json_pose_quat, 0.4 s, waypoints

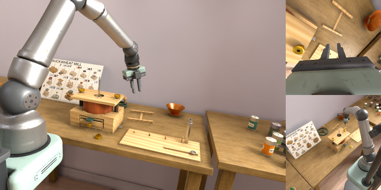R 545 -262 200, 17 -19 -97, 63 -74 26, 24. Base. Camera -475 -470 499, 94 16 -30, 20 -98 10
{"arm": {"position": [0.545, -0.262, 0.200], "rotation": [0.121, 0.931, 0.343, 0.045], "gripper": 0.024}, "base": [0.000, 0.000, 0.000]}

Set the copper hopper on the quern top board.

{"arm": {"position": [0.633, -0.369, 0.139], "rotation": [0.215, 0.842, 0.479, 0.123], "gripper": 0.015}}
